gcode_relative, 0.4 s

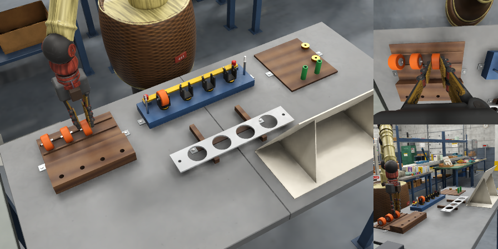R 333 -513 66, 0 0 -100, 24 97 0, 24. Camera 1237 -832 992, -53 43 -73, 67 74 -5

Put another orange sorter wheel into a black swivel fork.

G91 G1 X0.5 Y-0.4 Z8.0 A0.0 B0.0 C0.0 S13.8
